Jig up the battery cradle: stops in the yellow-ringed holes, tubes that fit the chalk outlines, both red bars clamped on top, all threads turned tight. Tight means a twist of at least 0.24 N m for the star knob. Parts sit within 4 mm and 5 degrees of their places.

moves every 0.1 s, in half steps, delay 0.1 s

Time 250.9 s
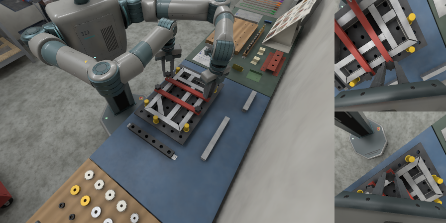C558 R495663413500600500598500518030e444598346 L547663377500600500585500553030e556600462

hold
hold
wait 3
R497500499 L496500502
R502506499499498498500 L496506502
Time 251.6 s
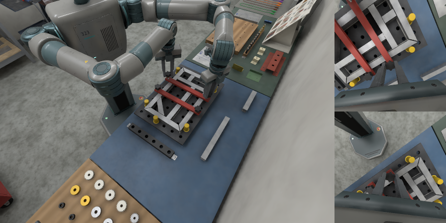C558 R495663414500600500598500519030e444599346 L547663377500600500585500553030e556600462

R504512498 L494510502
R502514499 L496514502
R500514500 L496514502
R497512499 L498514501
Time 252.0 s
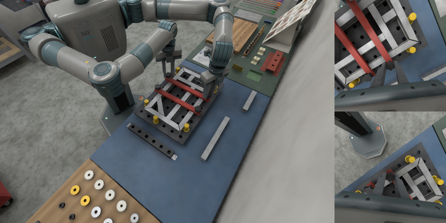C558 R496665414500600500598500519030e444600346 L547665378500600500585500553030e556601462

R497512499 L497512499
R497508499 L497508499
R497506499500518500500 L497506499500516500500
R497506499500548500500 L497506499500546500500
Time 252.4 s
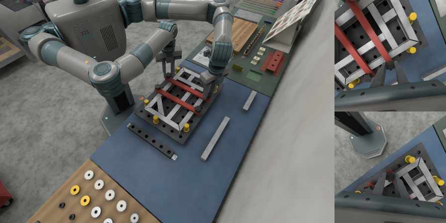C558 R496665414500600500598500519030e444600346 L547665378500600500585500553030e556601462

R497504499500576500500 L497504499500574500500
R497504499500590500500 L497504499500592500500
R497502499500596500500 L497504499500598500500
R497502499500598500500 L497504499500600500500
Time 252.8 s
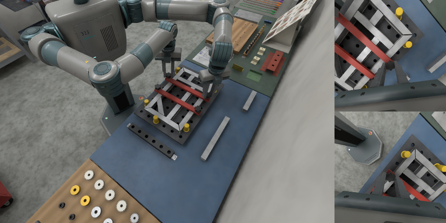C558 R496665414500600500599500485030e444599346 L547665378500600500598500522030e556602462

R497502499500598500500 L497502499500600500500
R497502499500598500500 L497502499500600500500
R497504499500598500500 L497502499500600500500
R497504499500598500500 L497502499500600500500
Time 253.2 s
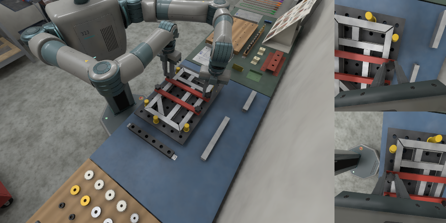C558 R496665414500600500576500435030e444599346 L547665378500600500594500465030e556603462

R496502500500600500500 L496504500500598500500
R496504500500600500500 L496504500500598500500
R496504500500598500500 L496504500500600500500
R496504500500598500500 L496504500500600500500
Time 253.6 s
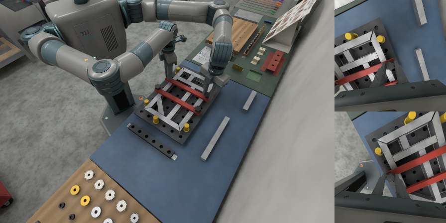C558 R496665414500600500529500404030e444597346 L547665378500600500561500420030e556604461

R496502500500598500500 L496504500500600500500
R496504500500598500500 L496502500500600500500
R496504500500598500500 L496504500500600500500
R496502500500598500500 L496502500500600500500
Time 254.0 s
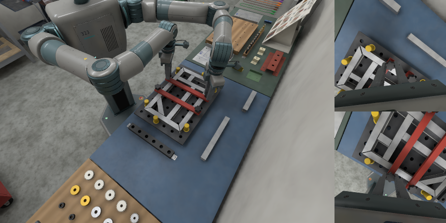C558 R496665414500600500473500404030e444596346 L547665378500600500508500400030e556605461

R496502500500600500500 L496502500500600500500
R496504500500600500500 L496504502500600500500
R496504500500598500500 L496504502500600500500
R496502502500598500500 L496502502500600500500
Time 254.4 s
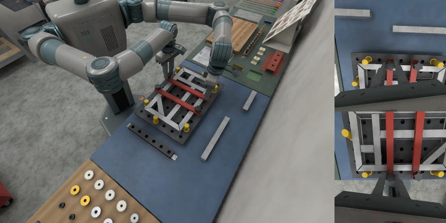C558 R496665413500600500425500433030e444595346 L547665378500600500452500412030e556606461

R496504502500598500500 L496504502500600500500
R498504501500592500500 L496504502500592500500
R498504501500564500500 L496504502500564500500
hold
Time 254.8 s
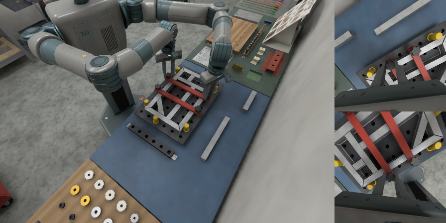C558 R496665413500600500402500483030e444593346 L547665378500600500413500451030e556606462

hold
hold
hold
R498498501 L498498501
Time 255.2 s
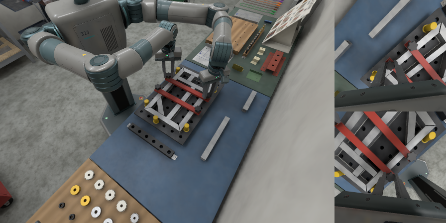C558 R496665413500600500400500497030e444593347 L547665378500600500407500464030e556607462

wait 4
R498498501500500500512 L498498501500500500512
hold
hold
hold
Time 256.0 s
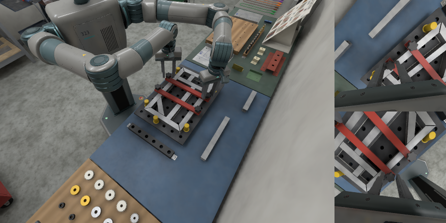C558 R496665414500600500400500497042e444592347 L547665378500600500407500464042e556607462

R496500500500480500500 L496498500500480500500
R496502500499440498500 L496502500500438500500
R496504500499400498500 L496502500500400500500
R496502502500374500500 L496502502500374500500
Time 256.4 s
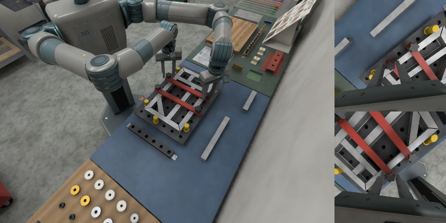C558 R496665414500600500401500485042e444593347 L547665378500600500412500453042e556607462

R496500502500364500500e503512503 L496500502500366500500e498500496
R496498502500362500500 L496500502500362500500
R498498501500362500500 L496498502500362500500
R497498499500362500500 L498498501500362500500
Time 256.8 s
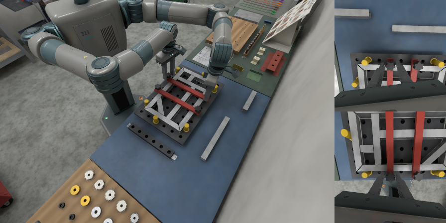C558 R496666414500600500438500422042e444595346 L547666378500600500467500406042e556607462

R497500499500362500500 L498498501502362499500e499502492
R497500499500362500500 L498498501502362499500
R496498502500362500500 L496498500500362500500
R496498502500362500500 L496498500500362500500e500500500
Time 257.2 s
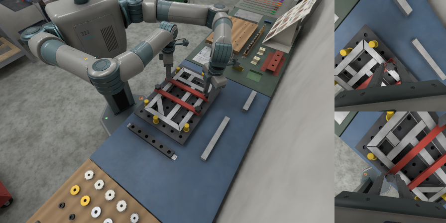C558 R496666413500600500513500401042e444596346 L547666378500600500545500411042e556608461

R496498502500360500500 L496498502500360500500
R498498501500360500500 L498496501500360500500
R498498501500362500500 L498498501500360500500
R498498501500362500500 L498498501500362500500
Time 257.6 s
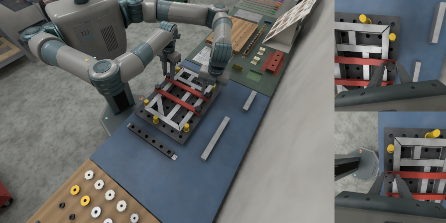C558 R496666414500600500581500441042e444598346 L547666378500600500596500471042e556608462

R496498502500362500500 L496498500500362500500e500498494
R496498500500362500500 L496496500500362500500
R496498500500362500500 L496496500500362500500
R497498499500362500500 L498498501500362500500
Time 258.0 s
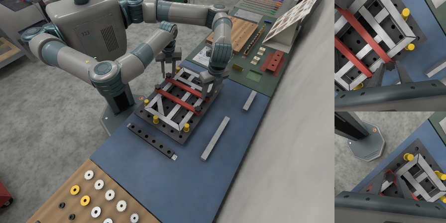C558 R496666414500600500599500517042e444599346 L547666378500600500587500549042e556608462

R498498501500360500500 L498498501500362500500
R498498501500360500500 L498498501500362500500
R498498501500362500500 L496498502500362500500e499502498
R498498501499362498500 L496498500500362500500
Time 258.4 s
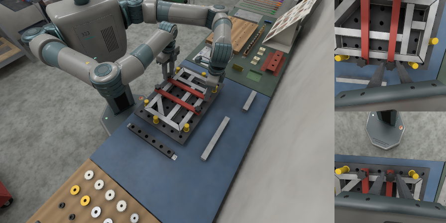C558 R496666414500600500556500583042e444600346 L547666378500600500526500597042e556609461

R496498500499362498500 L496498500500360500500
R496500500500362500500 L498498501500360500500e500500494
R496500500500382500500 L498498501500382500500
R498498501500424500500 L498496501500424500500
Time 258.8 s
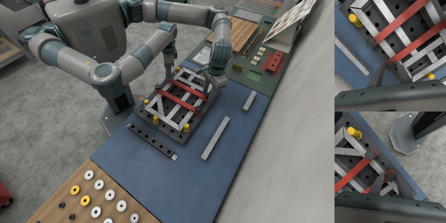C558 R496666413500600500479500598042e444601346 L547666378500600500448500585042e556609461

hold
hold
hold
hold
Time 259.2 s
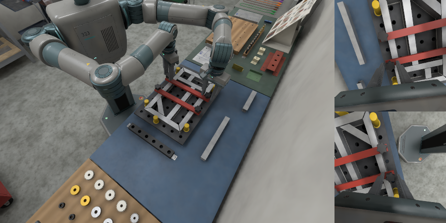C558 R496666414500600500448500586042e444602346 L547666378500600500423500564042e556608461

R497500499500500500476 L498498501499500498476
hold
R496498502
R496498502
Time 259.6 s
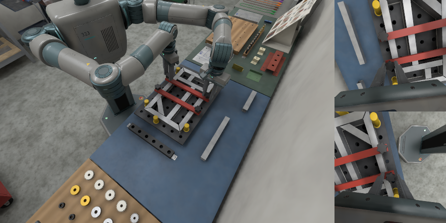C558 R496666413500600500448500585042e444602346 L547666378500600500423500563030e556608462

hold
hold
R498498501500520500500 L496498502500520500500
R498498501500562500500 L496498502500562500500
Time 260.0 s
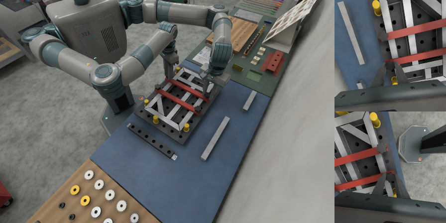C558 R496666414500600500448500585030e444602346 L547666378500600500423500563030e556608462

R498498501500602500500 L496498502500602500500
R498498501500626500500 L496498502500626500500e499500498
R498498501500634500500e500498500 L496498502500636500500
R498498501500638500500 L496498502500638500500e499498498
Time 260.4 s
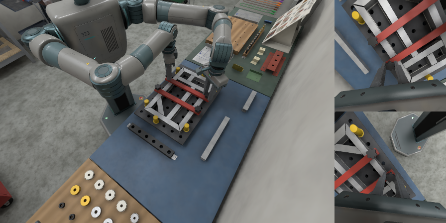C558 R496666414500600500493500600030e444601346 L547666378500600500460500592030e556609461

R498498501500638500500e500504500 L496498502500638500500
R498498501500638500500 L496498502500638500500e500498500
R498498501500640500500 L496498502500638500500
R498498501500640500500 L496498502500638500500
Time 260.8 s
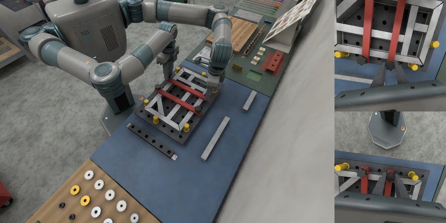C558 R496666414500600500566500575030e444600346 L547666378500600500538500593030e556608461

R498498501500640500500 L496498502500640500500e500498500
R498498501500638500500 L496498502500640500500
R498498501500638500500 L496498502500638500500
R498498501500638500500 L496498502500638500500
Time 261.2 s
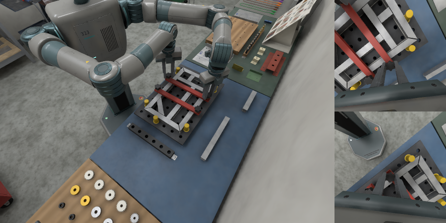C558 R496666414500600500600500504030e444599346 L547666378500600500593500536030e556608461

R498498501500640500500 L496498502500638500500e500500500
R498498501500640500500 L496498502500640500500
R498498501500638500500 L496498502500638500500
R498498501502638499500 L496498502500638500500e500498494
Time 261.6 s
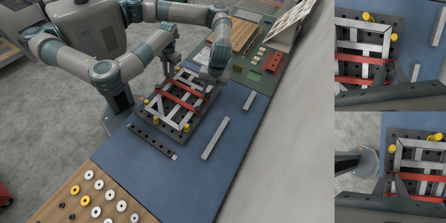C558 R496666414500600500572500430030e444598346 L547666378500600500591500458030e556608462

R498498501502638499500 L496498502500638500500
R498498501500640500500 L496498502500640500500
R498498501500640500500 L496498502500640500500e499500498
R498498501499640498500e499498498 L498498501500638500500
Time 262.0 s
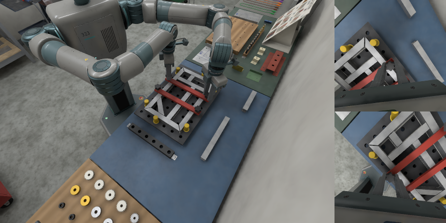C558 R496666414500600500500500400030e444597346 L547666378500600500533500406030e556608462

R498498501499638498500 L498498501502638499500
R498498501499638498500 L498498501502638499500e500496494
R498498501499638498500 L498500501500638500500
R498498501499638498500 L498500501500638500500
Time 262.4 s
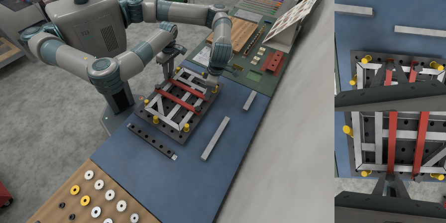C558 R496666414500600500428500431030e444596346 L547666378500600500455500411030e556608462

R498498501500618500500 L498498501502618499500
R498498501500576500500 L498498501500578500500
R498498501499538498500
hold
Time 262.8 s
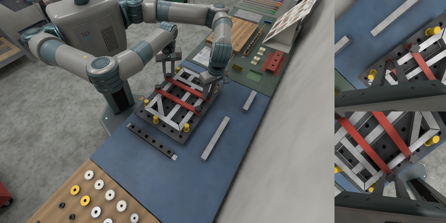C558 R496666414500600500400500492030e444594346 L547666378500600500409500459030e556607462

hold
hold
R498498501500500500512 L498498501502500499512
hold
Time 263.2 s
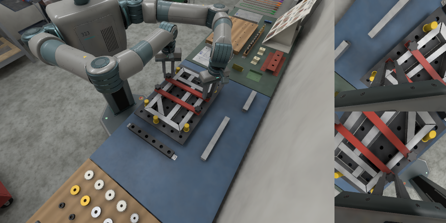C558 R496666414500600500400500498030e444594346 L547666378500600500406500465030e556608462

hold
R496498500 L496498500
R496498500499494498500 L496498500500494500500
R496498500499458498500 L496498500499460498500
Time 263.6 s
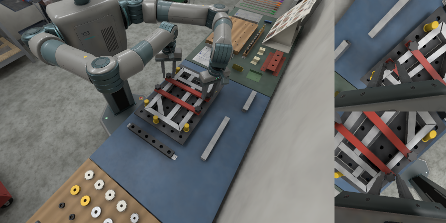C558 R496666414500600500400500498042e444594346 L547666378500600501407500465042e556607461

R497498499499416498500 L496498502499416498500e500498500
R498498501500384500500 L496498502499384498500
R496498502500368500500 L498496501500368500500
R496500502500364500500 L498498501500364500500
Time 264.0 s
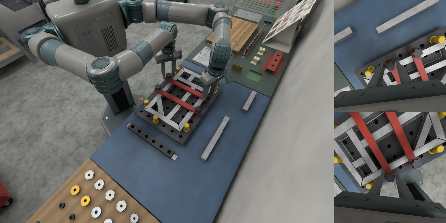C558 R496666413500600500408500461042e444595346 L547666378500600500426501433042e556607461

R496500502500362500500 L498498501500362500500e500500500
R497498499500362500500 L496498500500362500500
R497498499500362500500 L496498500499360498500
R498498501499360498500 L496496500499360498500
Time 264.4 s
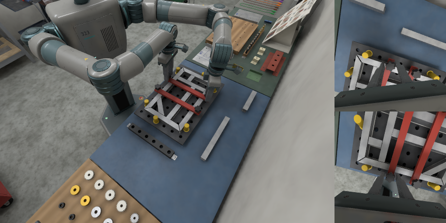C558 R496666414500600500463500407042e444597346 L547667378500600500496500400042e556607461

R498498501499360498500 L498498501500362500500
R496498502500362500500 L498498501500362500500e500500500
R496498502500362500500 L498498501500362500500
R496498502500362500500 L496496502500362500500
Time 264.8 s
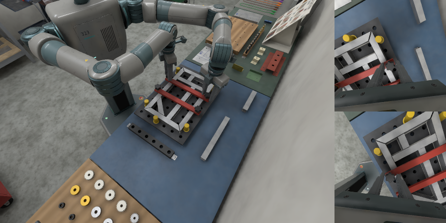C558 R496666414500600500542500409042e444598346 L547666378500600500570500428042e556608462

R497498499500362500500 L496498502500362500500
R497498499500362500500 L496498502500362500500
R497498499500362500500 L498498501500360500500e500500494
R498498501500360500500 L497498499500360500500
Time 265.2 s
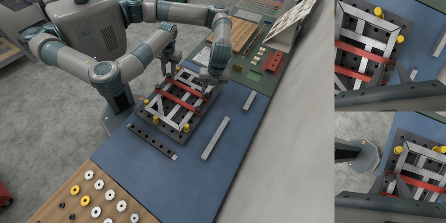C558 R496666414500600500594500467042e444599346 L547666378500600500600500501042e556608462

R496498502500360500500 L497496499500362500500
R496498502499362498500 L496496502500362500500
R496498502499362498500 L496496502500362500500e499500498
R497498499500362500500 L496498502500362500500
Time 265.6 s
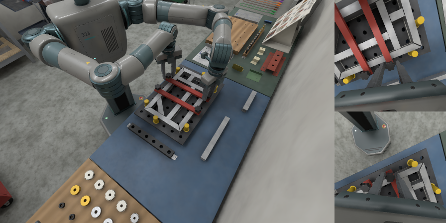C558 R496666414500600500589500546042e444601346 L547666378500600500569500573042e556608461

R497498499498362501500 L497498499500362500500
R498500501500362500500 L497500499500362500500
R496498502500362500500 L497498499500360500500e499504498
R496498502500362500500 L498496501499360498500
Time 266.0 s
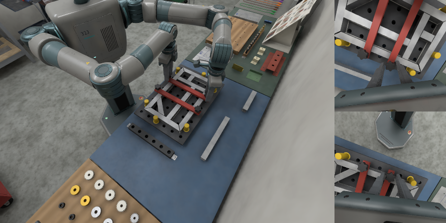C558 R496666413500600500529500596042e444601346 L547667378500600500495500600042e556609461

R496498500499366498500 L496496502499366498500
R496498502499400498500 L496498502500402500500
R498498501 L496498502500446500500
L498498501
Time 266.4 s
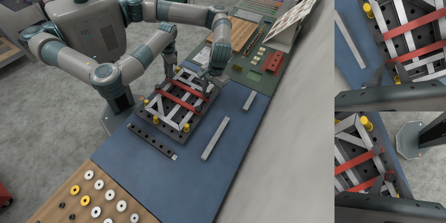C558 R496666414500600500456500590042e444601346 L547666378500600500429500570042e556609461

hold
hold
R497498499500500500476 L498498501500500500476
hold
